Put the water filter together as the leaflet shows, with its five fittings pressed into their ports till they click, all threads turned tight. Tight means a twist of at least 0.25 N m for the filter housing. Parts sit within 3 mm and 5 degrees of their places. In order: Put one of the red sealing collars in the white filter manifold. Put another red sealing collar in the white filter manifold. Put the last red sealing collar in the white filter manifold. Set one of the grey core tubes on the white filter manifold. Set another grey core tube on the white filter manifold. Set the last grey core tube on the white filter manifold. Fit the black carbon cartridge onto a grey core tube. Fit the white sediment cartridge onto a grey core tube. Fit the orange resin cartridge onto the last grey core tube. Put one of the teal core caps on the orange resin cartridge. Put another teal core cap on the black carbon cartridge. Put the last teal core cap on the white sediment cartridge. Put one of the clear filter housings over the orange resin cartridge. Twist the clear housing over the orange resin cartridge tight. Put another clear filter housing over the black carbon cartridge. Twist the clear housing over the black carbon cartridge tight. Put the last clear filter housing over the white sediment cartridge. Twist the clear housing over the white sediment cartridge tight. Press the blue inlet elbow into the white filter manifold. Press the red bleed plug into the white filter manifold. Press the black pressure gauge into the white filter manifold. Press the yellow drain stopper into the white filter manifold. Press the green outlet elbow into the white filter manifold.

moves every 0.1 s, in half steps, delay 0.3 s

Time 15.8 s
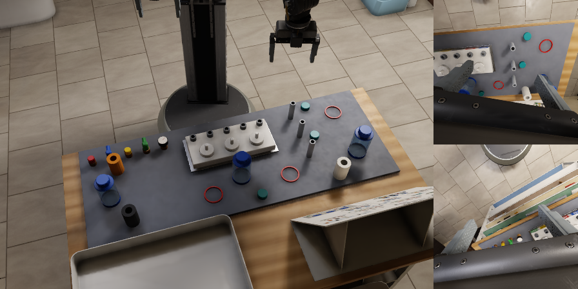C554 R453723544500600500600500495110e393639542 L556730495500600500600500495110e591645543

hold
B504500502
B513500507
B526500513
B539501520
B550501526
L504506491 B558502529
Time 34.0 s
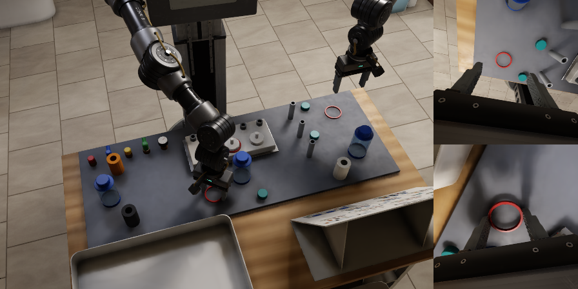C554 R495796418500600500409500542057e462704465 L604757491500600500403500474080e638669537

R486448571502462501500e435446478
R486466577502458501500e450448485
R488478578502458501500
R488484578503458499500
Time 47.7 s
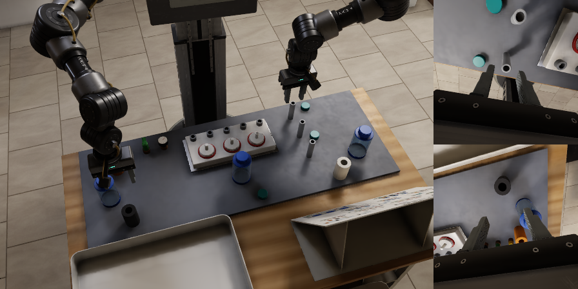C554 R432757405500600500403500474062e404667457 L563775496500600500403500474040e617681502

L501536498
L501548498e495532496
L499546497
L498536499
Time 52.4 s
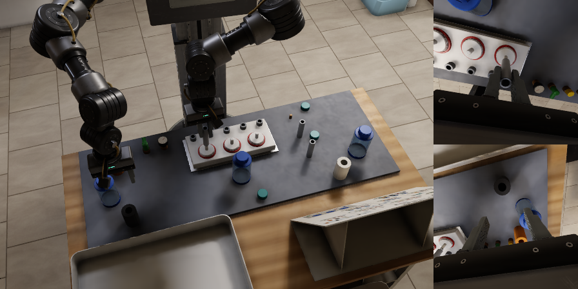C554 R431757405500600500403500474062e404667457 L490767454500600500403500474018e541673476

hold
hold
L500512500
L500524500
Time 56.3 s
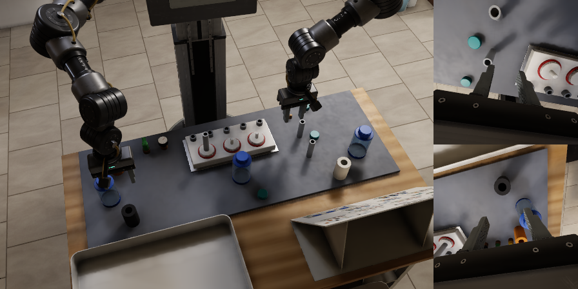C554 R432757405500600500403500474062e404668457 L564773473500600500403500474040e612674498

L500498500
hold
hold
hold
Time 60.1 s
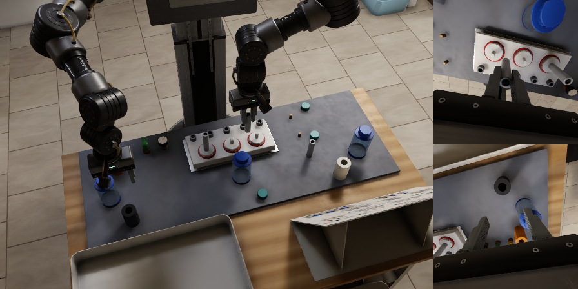C554 R431757405500600500403500474062e404667457 L518762462500600501403500474018e568667478

hold
hold
hold
hold
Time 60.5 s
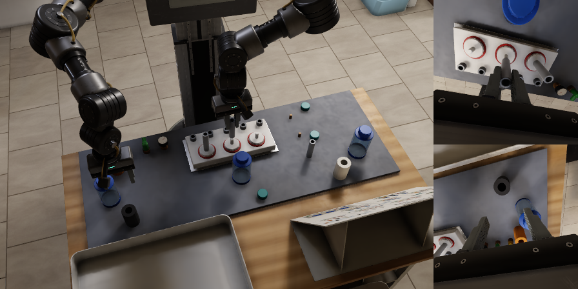C554 R431757405500600500403500474062e404667457 L510765460500600500403500474018e562670477

L498510499
L500520500
L500526500
L502520501
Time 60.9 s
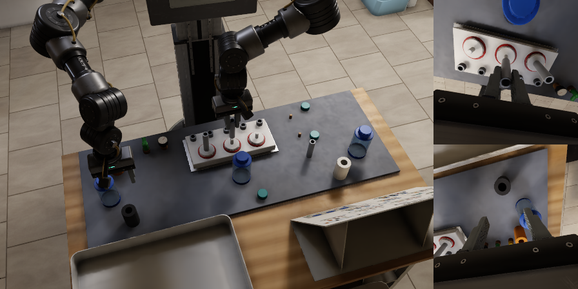C554 R431757405500600500403500474062e404667457 L510765460500600500403500474018e563670477

L500512500
hold
hold
hold
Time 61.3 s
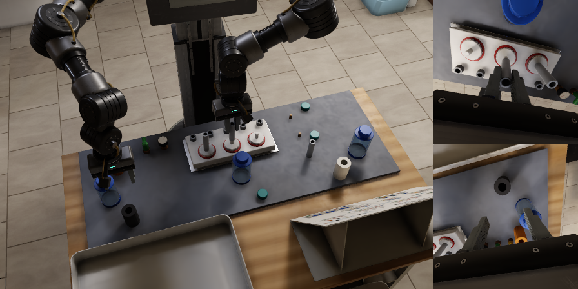C554 R432757405500600500403500474062e404667457 L510769460500600500403500474018e562673476

L500512500
L500522500
L499526502
L500518500
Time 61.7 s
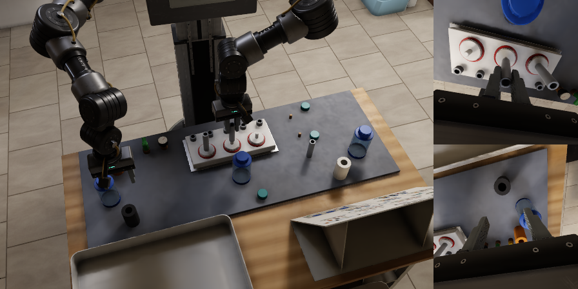C554 R431757405500600500403500474062e404667457 L510769460500600500403500474018e562673476

L500510500
hold
hold
hold
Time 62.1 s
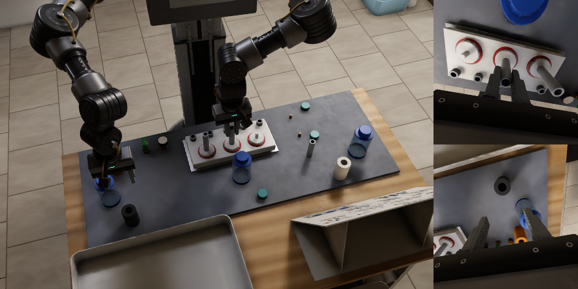C554 R431757405500600500403500474062e404667457 L510774460500600500403500474018e561676476

L502500501500500500516
hold
hold
L500500500
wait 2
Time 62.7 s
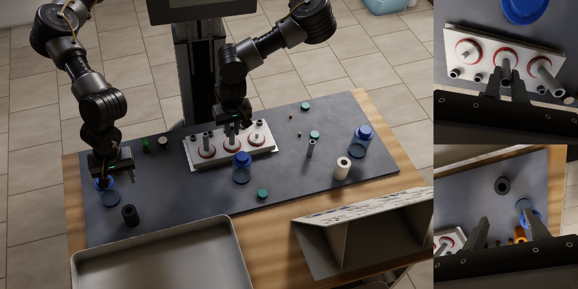C554 R431757405500600500403500474062e404667457 L510774460500600500403500474022e562677476

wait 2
L500476500
L500452500
L500434500
L504434502500500500506
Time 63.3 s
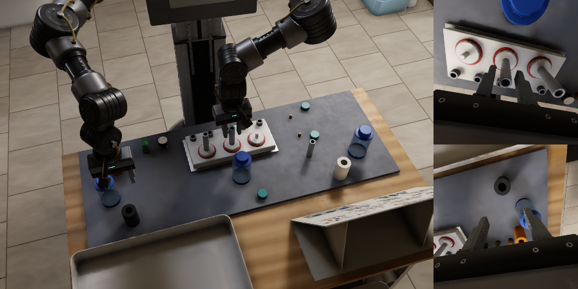C554 R431757405500600500403500474062e404667457 L510774460500600500403500474034e562676476

L527448499
L556470496e551470514
L588496493e573486517
L607512490e589498522
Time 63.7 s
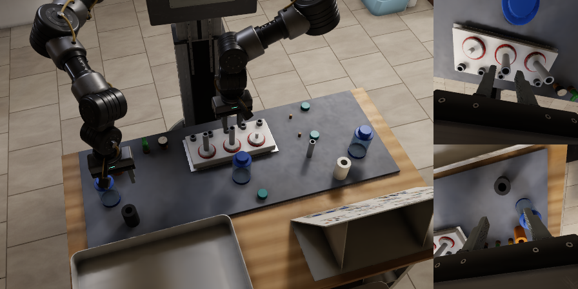C554 R431757405500600500403500474062e404667457 L510763460500600500403500474034e563669477

L615522492e592510525
L615526492e590514529
L615526492e582512532
L613528491
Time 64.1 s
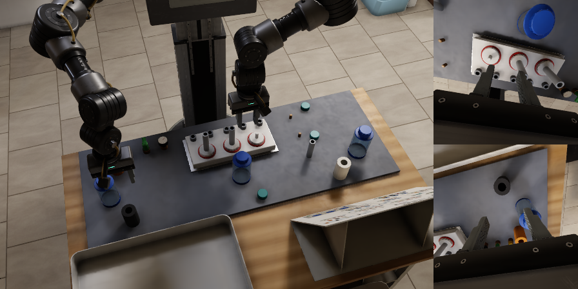C554 R432757405500600500403500474062e404667457 L527761458500600500403500474040e580666481

L613528491
L615530492
L609530491
L597532492
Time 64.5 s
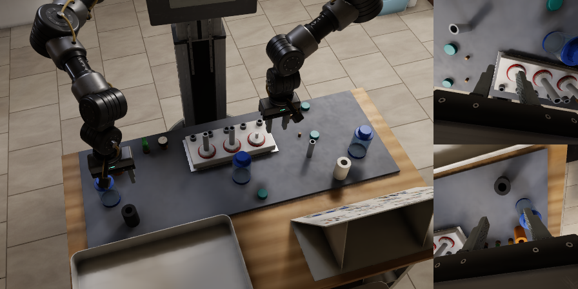C554 R431757405500600500403500474062e404668457 L547766457500600500403500474040e592668486

L572526495
L547520497
L522512499
hold
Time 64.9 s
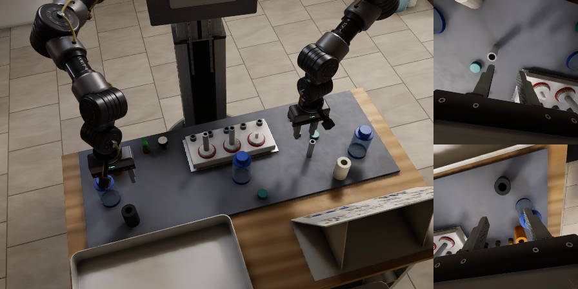C554 R432757405500600500403500474062e404668457 L570773455500600500403500474040e607673494

L500500500
hold
hold
hold
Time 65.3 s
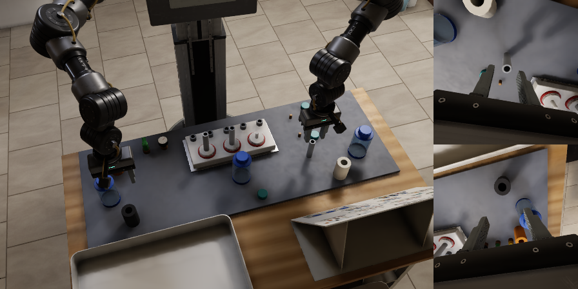C554 R431757405500600500403500474062e404668457 L574775455500600500403500474040e608674495

L498518499
L496536498
L497548501e491526490
L498546499
L500538500
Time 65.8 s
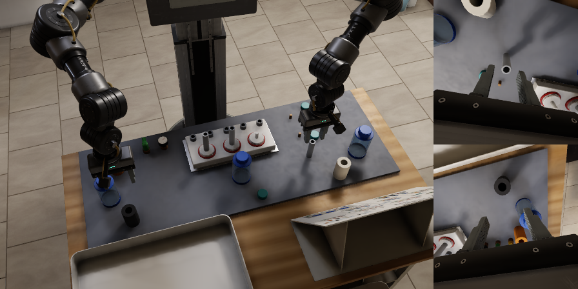C554 R431757405500600500403500474062e404668457 L574778454500600500403500474040e607676494

L499528502
L500512500
hold
hold
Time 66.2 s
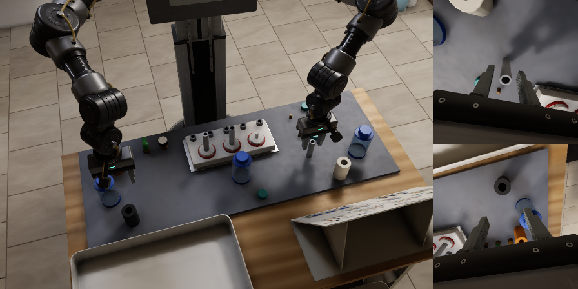C554 R432757405500600500403500474062e404667457 L574785454500600500403500474040e606680493

L500498500500500500460
hold
hold
L500500500
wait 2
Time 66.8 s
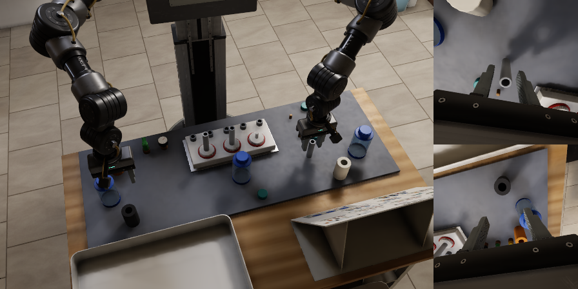C554 R432757405500600500403500474062e404667457 L574786454500600500403500474033e606681493

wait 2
L500476500
L495452502
L467440510
L433444519
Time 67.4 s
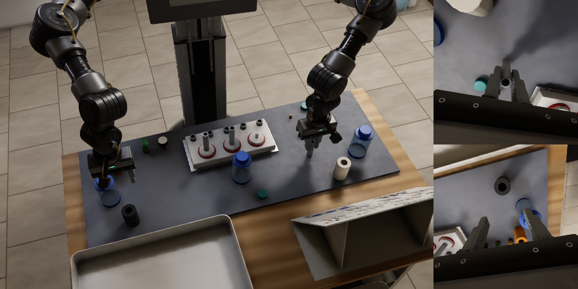C554 R432757405500600500403500474062e404667457 L574785454500600500403500474018e606681493

L406450524
L395454526
L389462528e438472466
L389464528e430472465
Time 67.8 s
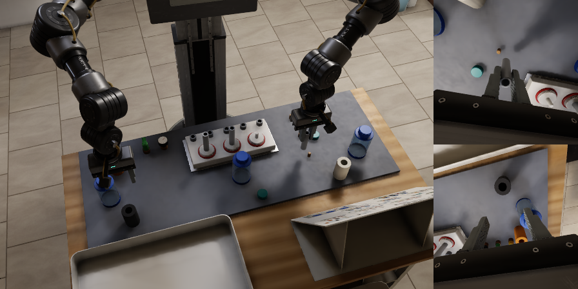C554 R432757405500600500403500474062e404667457 L563774457500600500403500474018e603674491

L394466528e429478467
L401472526
L423484521
L448494514
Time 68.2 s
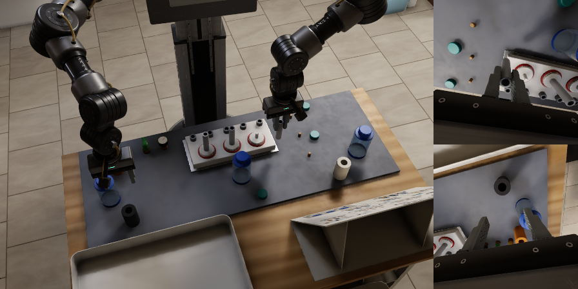C554 R431757405500600500403500474062e404667457 L545767462500600500403500474018e594670486

L475500507
hold
hold
hold
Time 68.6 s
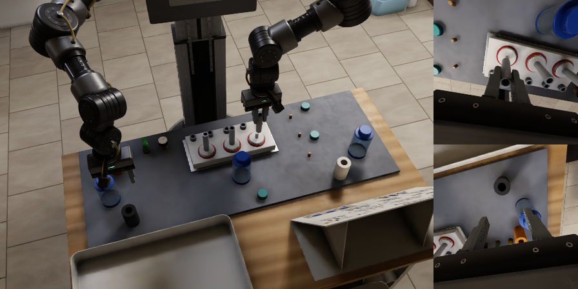C554 R431757405500600500403500474062e404667457 L531765465500600500403500474018e583669481

hold
L499510502
L499522502
L500526500
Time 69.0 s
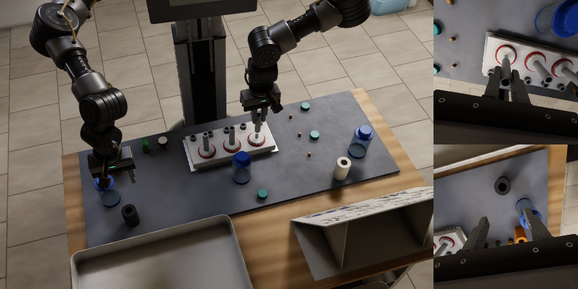C554 R432757405500600500403500474062e404667457 L531765465500600500403500474018e583669481

L500520500
L500510500
hold
L500500500
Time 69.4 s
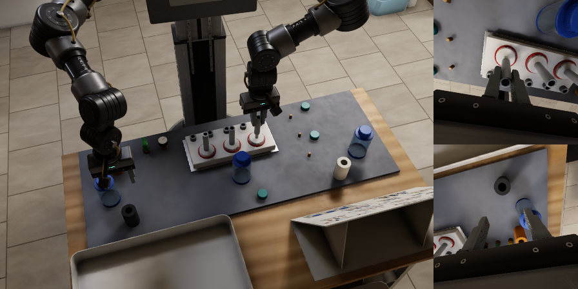C554 R432757405500600500403500474062e404667457 L530768465500600500403500474018e582671481

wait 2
L500512500
L500524500
L499526502
L500518500
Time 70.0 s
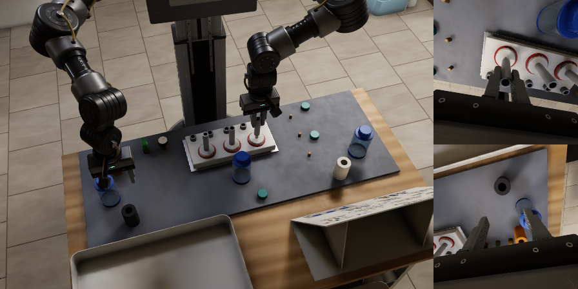C554 R431757405500600500403500474062e404667457 L530769465500600500403500474018e582672481

L500510500
hold
hold
L500500500500500500516
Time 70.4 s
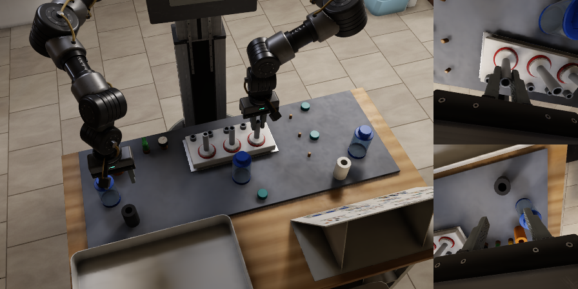C554 R431757405500600500403500474062e404667457 L530774465500600500403500474018e582676480

hold
hold
hold
hold
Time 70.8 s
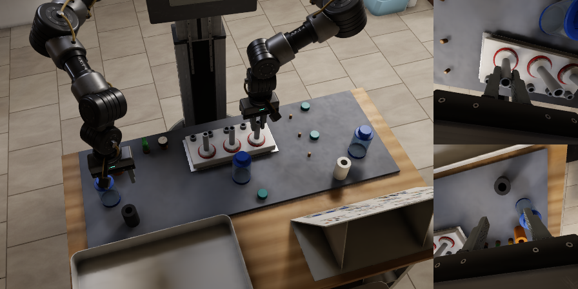C554 R432757405500600500403500474062e404667457 L530774465500600500403500474033e582676480

hold
R505524485492500499500 L499476502
R508550471486500496500 L500452500
R510578463483500495500 L500434500
R511586461483500495500 L504434500500500500528e509448510
R509576469486500496500 L524442495e523450517
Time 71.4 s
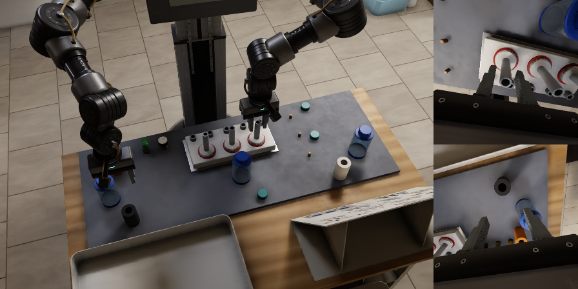C554 R432760404500600497403500474062e404670457 L530771465500600500403500474034e582673481

R506552481490500498500 L549454487
R504526491 L583472480
L603484475
L614492474
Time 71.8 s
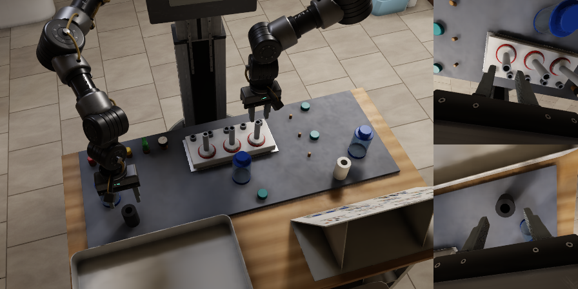C554 R433775397503599488403500474062e405680456 L533759465500600500403500474050e587664484

L613494471
L613494471
L611496472e553494539
L612498473e544494535
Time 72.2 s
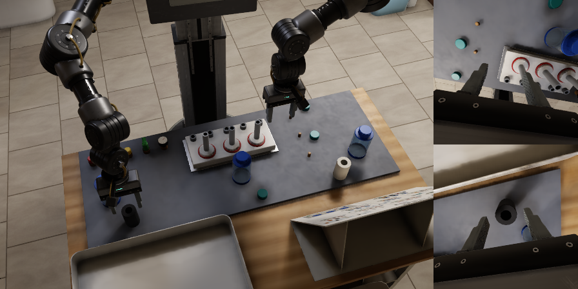C554 R434777396503599486403500474062e405681456 L549756461500600500403500474062e597663489

L612500473
L609502471
L598504475
L574506480
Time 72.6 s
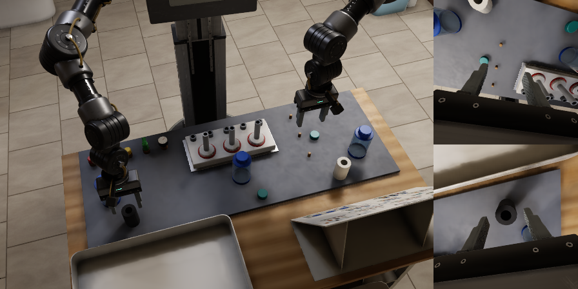C554 R434777396504599486403500474062e405681456 L574756454500600500403500474062e610662499

L549508487
L523506493
hold
hold
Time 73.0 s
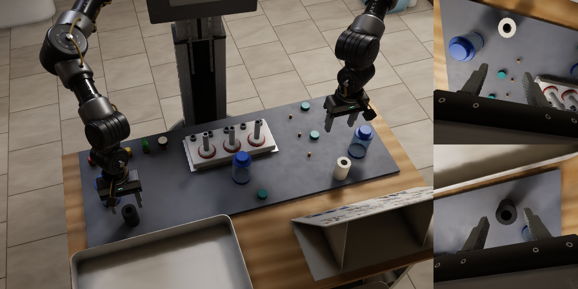C554 R434777396503599486403500474062e405681456 L591757450499600500403499474062e614663502

hold
hold
R501520503
R501538503
R501550503
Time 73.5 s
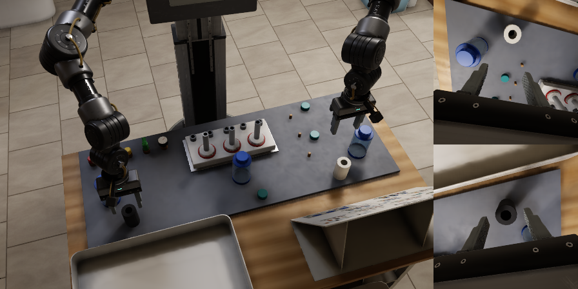C554 R434777396504599486403500474062e405681456 L593757449500600500403500474062e614664502

R500548500 L500500500
R500538500
R499526502
R500512500
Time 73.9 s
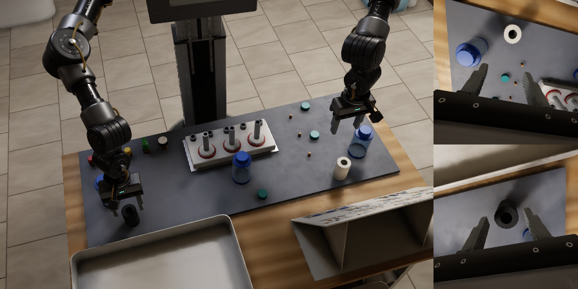C554 R434784397504599486403500474062e407687455 L593757449500600500403500474062e614664502

hold
R500500500
R500500500500500500460
R500500500500500500460
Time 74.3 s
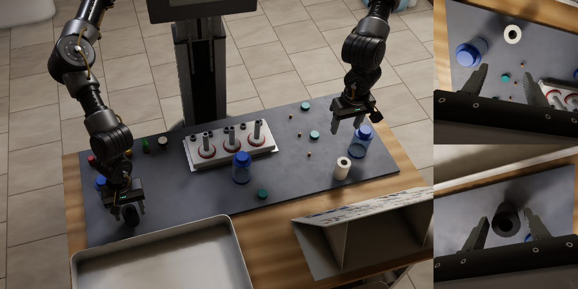C554 R434788397504599486403500474062e408689455 L593757449500600500403500474062e614664502

R500500500500500500460
hold
R500498500500500500460
R500498500500500500490
R500498500500500500490
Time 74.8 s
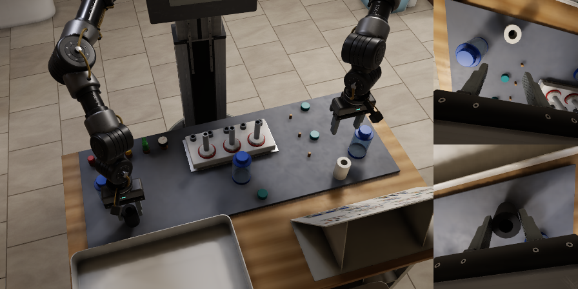C554 R434788397503599486403500474042e408689455 L593757449500600500403500474062e614664502

R499500502500500500490
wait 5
R519476513502500501500
R537454529
R562438547505500502500
R574438561508500501500
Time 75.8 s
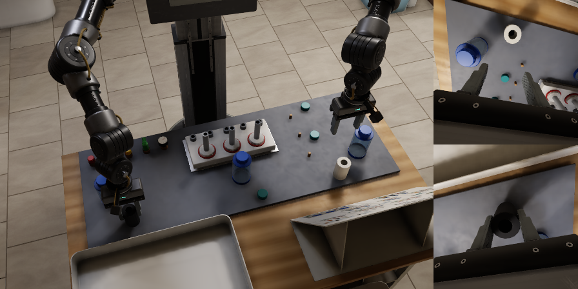C554 R434788397503599486403500474041e408689455 L593757449500600500403500474062e614664502

R587440566508500501500
R589444570508500501500
R589448570510500502500
R590448573510500502500e554464497
